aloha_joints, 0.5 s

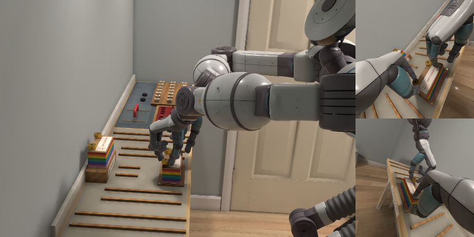R joints 118 38 -87 123 53 -47 43, 643 117 68, 13 25 -96, 55 78 28, 17, tips 22 32 153, 23 84 155, 9 54 93. L joints -18 117 47 119 88 -38 22, 694 232 82, -1 -4 -100, -82 57 -1, 9, tips 22 -37 152, 23 -78 154, 9 -54 89. Torso joints 284. Base. Camera 616 1489 681, 3 -94 -35, -100 -5 4
[-0.310, 2.048, 0.829, 2.080, 1.536, -0.659, 0.385, 0.08, 0.022, -0.037, 0.152, 0.023, -0.078, 0.154, 0.009, -0.054, 0.089, 2.063, 0.661, -1.519, 2.149, 0.920, -0.814, 0.750, 0.14, 0.022, 0.032, 0.153, 0.023, 0.084, 0.155, 0.009, 0.054, 0.093, 0.284, 0.000, 0.000, 0.000]

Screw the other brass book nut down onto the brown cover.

[-0.312, 2.050, 0.825, 2.083, 1.516, -0.653, 0.397, 0.00, 0.022, -0.039, 0.152, 0.024, -0.075, 0.154, 0.009, -0.054, 0.091, 2.064, 0.655, -1.526, 2.143, 0.927, -0.821, 0.746, 0.13, 0.022, 0.032, 0.153, 0.023, 0.082, 0.155, 0.009, 0.054, 0.093, 0.283, 0.000, 0.000, 0.000]
